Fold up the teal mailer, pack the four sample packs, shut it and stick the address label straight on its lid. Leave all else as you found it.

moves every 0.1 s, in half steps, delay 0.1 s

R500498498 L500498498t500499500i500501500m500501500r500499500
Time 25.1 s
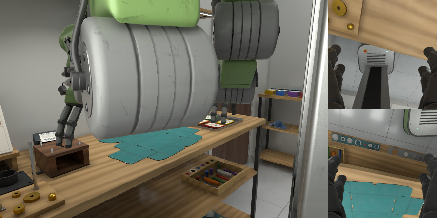C511 R555547462500600500452500412126t518426647i518574647m482574647r482426647e542510391 L444547406500600500548500588126t518574647i518426647m482426647r482574647e477500339

R489498506t500506500i500494500m500494500r500506500 L489498492t500494500i500506500m500506500r500494500
R472498519t500512500i500489500m500489500r500511500 L471500482t500488500i500512500m500512500r500488500
R448498537t500511500i500489500m500489500r500511500 L445500469t500489500i500512500m500512500r500488500
R426496557t500509499i500489499m500490499r500510499 L420498458t500491500i500511500m500511500r500489500
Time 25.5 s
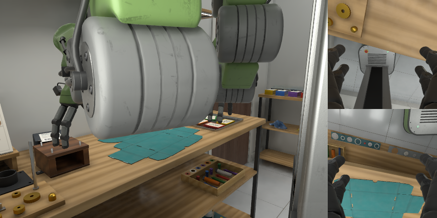C511 R549547467500600499452500412111t518437647i518563647m482563647r482437647e542510395 L438547403500600500548500588110t518563647i518437647m482437647r482563647e475499338

R410494568t500506500i500489500m500489500r500511500 L403498451t500494500i500511500m500511500r500489500
R403494571t500505500i500489500m500489500r500511500 L398500448t500495500i500511500m500511500r500489500
R396494564t500506500i500488500m500488500r500512500e474498570 L400500448t500495500i500511500m500511500r500489500
R392494553t500507500i500489500m500489500r500511500e468490561 L402498449t500493500i500511500m500511500r500489500
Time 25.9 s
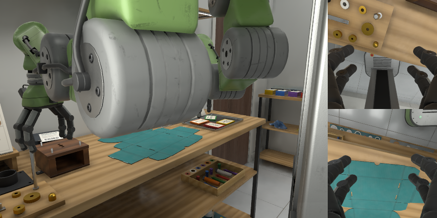C511 R529546482501600499452499412090t518444647i518550647m482551647r482449647e539510411 L417547393501600500548500588090t518556647i518450647m482450647r482550647e466497336

R388492530t500508500i500489500m500489500r500511500e465488544 L417498454t500492500i500511500m500511500r500489500
R383492506t500508500i500488500m500488500r500512500e462490527 L438498464t500491500i500505500m500505500r500495500
R383492482t500508500i500488500m500488500r500512500e464492507 L466498477t500491500i500505500m500505500r500495500e486498499
R387494460t500509500i500488500m500488500r500512500e467492494 L488498490t500491500e494504501
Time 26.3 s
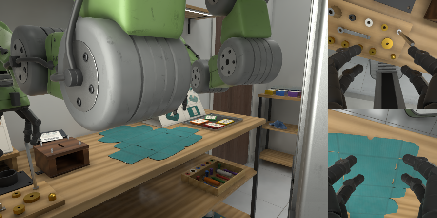C511 R504545485501600499452500412066t518454647i518537647m482537647r482463647e531507417 L403547386501600500548500588070t518545647i518459647m482459647r482541647e459495335

R393494441t500509500i500488500m500488500r500512500 L499498496t500502500
R399496430t500511500i500493500m500489500r500511500 Lt500492499i500518497m500518497r500482497
R404496425t500512500i500494500m500494500r500506500 Lt500497500i500501500m500501500r500499500
R407496423t500512500i500496500m500496500r500504500 Lt500491499i500509499m500509499r500491499
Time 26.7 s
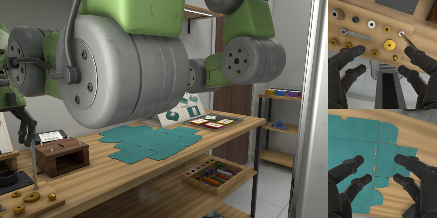C511 R482545472501600500452501412043t518467647i518526647m482524647r482476647e525507413 L402547386500600500548500588052t518538647i518470646m482470646r482530646e459496335

R419496434t500504499i500493498m500493498r500507498 Lt500499500i500492501m500492501r500508501
R440496452t500513496i500478492m500478492r500522492 Lt500501500
R467496471t500504500i500500501m500501500r500499500
R489498486t500508498i500492498m500494498r500506498
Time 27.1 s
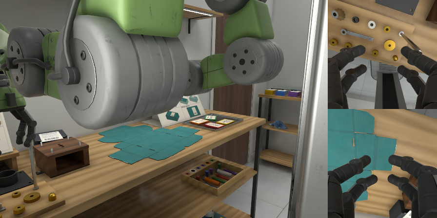C511 R468544462501600500452501412017t518480645i518512643m482511643r482489643e521508411 L402547386500600500548500588059t518538647i518463647m482463647r482537647e459496335

Rt500497502i500511504m500512504r500488504
Rt500498501
hold
hold
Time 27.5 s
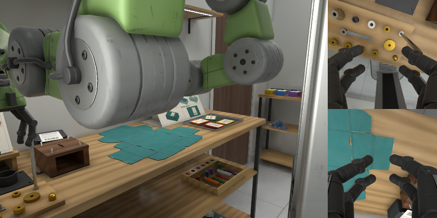C511 R468544461500600500452500412028t518478646i518522647m482522647r482478647e521508411 L402547386500600500548500588060t518538647i518462647m482462647r482538647e459496335

hold
R502496498 L503498496
hold
L503498496
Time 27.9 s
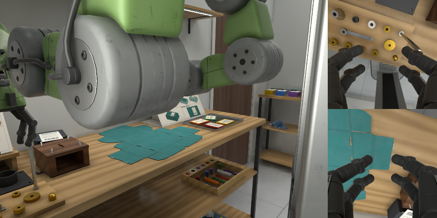C511 R468544461500600500452500412029t518477646i518523647m482523647r482477647e521508411 L402547386500600500548500588060t518538647i518462647m482462647r482538647e459496335

hold
hold
hold
hold
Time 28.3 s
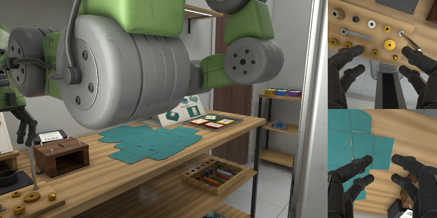C511 R468544461500600500452500412029t518477646i518523647m482523647r482477647e521508411 L403547386500600500548500588060t518538647i518462647m482462647r482538647e459496335

hold
R504502503502498498500
R511506508507496495500
R515508515512496492500
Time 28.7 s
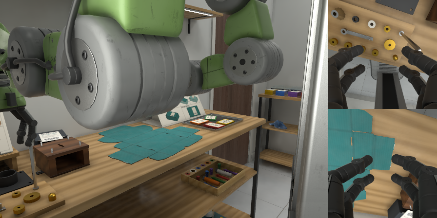C511 R469545462502600502453503412029t518477646i518523647m482523647r482477647e521508411 L403547386500600500548500588060t518538647i518462647m482462647r482538647e459496335

R518510522516494489500
R523512531519492485500
R525514537522488482500
R528514544526486481500
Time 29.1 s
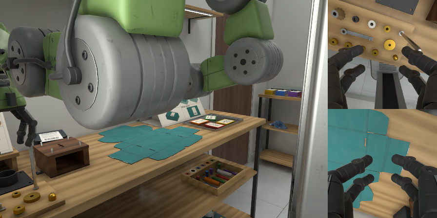C511 R474548469512598515460519410029t518477646i518523647m482523647r482477647e521510410 L403547386500600500548500588060t518538647i518462647m482462647r482538647e459496335

R531512549531484477500
R530506555535482474500
R528500558538478473500
R523494561540474471500
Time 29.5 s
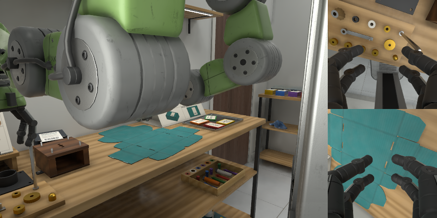C511 R480549482525588540478545414029t518477646i518523647m482523647r482477647e521515408 L403547386500600500548500588060t518538647i518462647m482462647r482538647e459496335

R517486562543470467500
R504478562545464466500
R491470557548460464500
R478464553548456464500
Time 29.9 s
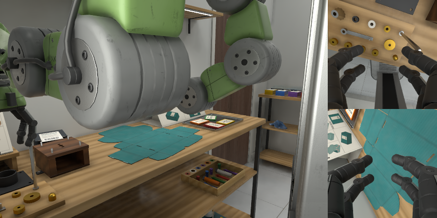C511 R481545496530564571512571431030t518477646i518523647m482523647r482477647e523520405 L403547386500600500548500588060t518538647i518462647m482462647r482538647e459496335

R461460543548452462500
R443460530548446460500
R422464514548442460500
R405468494546438460500
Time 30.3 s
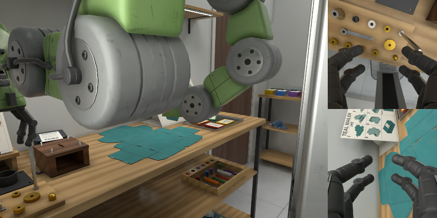C511 R469536505512529595554579469030t518477646i518523647m482523647r482477647e525525402 L403547386500600500548500588060t518538647i518462647m482462647r482538647e459496335

R391476475544434462500
R380482457542430461500
R373490439539426465500
R372494425536426472500
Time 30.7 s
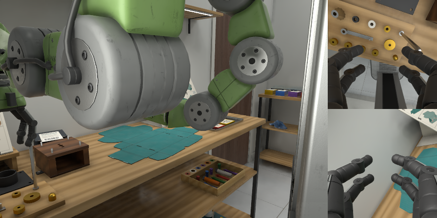C511 R439531495463501593576558530030t518477646i518523647m482523647r482477647e529529398 L402547386500600500548500588060t518538647i518462647m482462647r482538647e459496335

R374494415531428477500
R379490410526428483500
R391486410521430486500
R402482414514434489500
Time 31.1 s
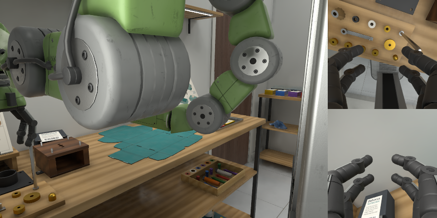C511 R413529476423494564557540572030t518477646i518523647m482523647r482477647e529529398 L402547386500600500548500588060t518538647i518462647m482462647r482538647e459496335

R416480419510438488500
R431480426507442487500
R445488435503448482500
R458498443500454478500
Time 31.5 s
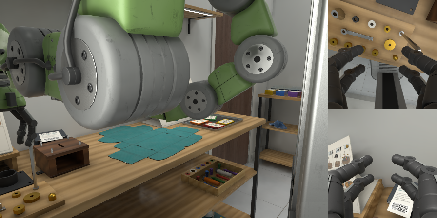C511 R399526462406500534532533589030t518477646i518523647m482523647r482477647e524517401 L402547386500600500548500588060t518538647i518462647m482462647r482538647e459496335

R471506452499458473500
R483514462500464469500
R495520473500472465500
R505524483499478463500
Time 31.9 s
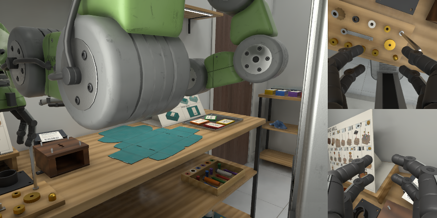C511 R394530453403521509515528595030t518477646i518523647m482523647r482477647e519504405 L402547386500600500548500588060t518538647i518462647m482462647r482538647e459496335

R514528490499482463500
R519528497501486464500
R524526505502492466500
R528524512502496468500
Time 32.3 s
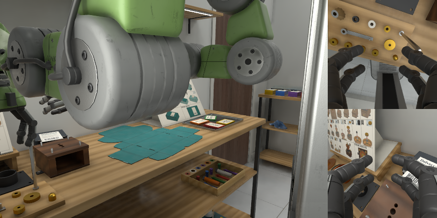C511 R399538453412547500513524596030t518477646i518523647m482523647r482477647e516495408 L402547386500600500548500588060t518538647i518462647m482462647r482538647e459496335

R532522516502498468500
R531518518502500470500
R529514518503502474500
R529512518503504476500
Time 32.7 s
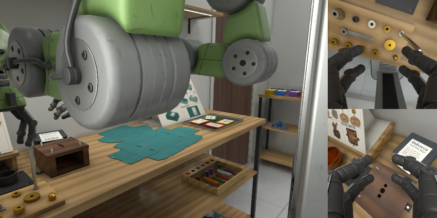C511 R405542456422562500517520596030t518477646i518523647m482523647r482477647e515493410 L402547386500600500548500588060t518538647i518462647m482462647r482538647e459496335

R525508517504504480500
R522506514503504484500
R519504510502502488500
R513502507502502492500
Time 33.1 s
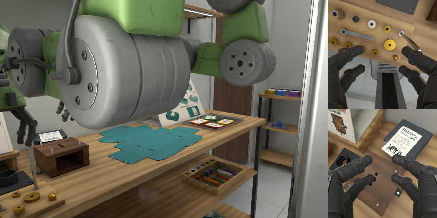C511 R410544460430571503521516596030t518477646i518523647m482523647r482477647e515493411 L402547386500600500548500588060t518538647i518462647m482462647r482538647e459496335

R507500503
R504498499500500498500
hold
hold
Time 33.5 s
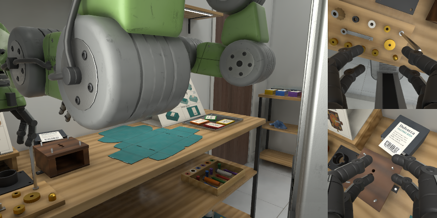C511 R411545461431573504522516596030t518477646i518523647m482523647r482477647e515493411 L402547386500600500548500588060t518538647i518462647m482462647r482538647e459496335

R500498498
B499498499
B498491497
B496482493
B494474489
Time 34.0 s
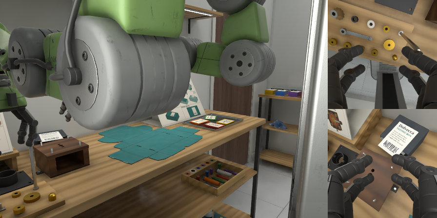C511 R412544462432573505523515596030t518477646i518523647m482523647r482477647e518493414 L404547388501600500548500587060t518538647i518462647m482462647r482538647e462496339

B492466486
B490458484
B489451481
B487446478
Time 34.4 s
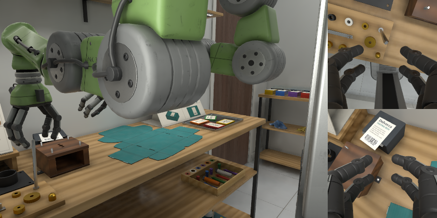C511 R429544480432573507527516595030t518477646i518523647m482523647r482477647e533493428 L417547406500600500552500585059t518537647i518462647m482462647r482538647e474496355

B486442477
B485440476
B485438475
B485437474
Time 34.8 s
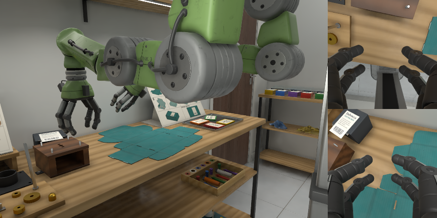C511 R456545506432573512533516593030t518477646i518523647m482523647r482477647e558493447 L440547433500600500558500581060t518538647i518462647m482462647r482538647e493496378

B485438475
B486440476
B486442477
B487447479
